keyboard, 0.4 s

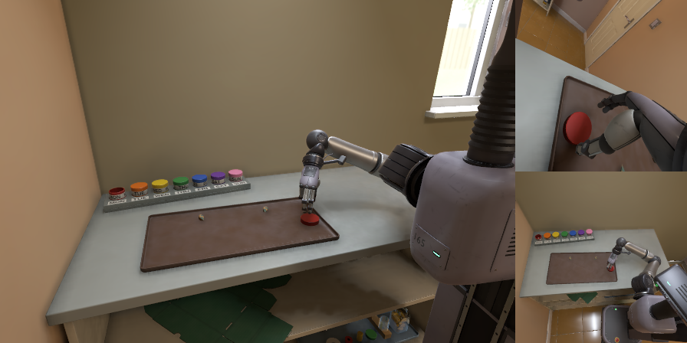R 162 398 787, 0 100 0, -39 0 -92, 67, tips 13 0 105, 20 78 106, 5 79 105, -9 34 55. Base. Camera 461, 0 35 94, 100 0 0

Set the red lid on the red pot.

> f4 s1 x1
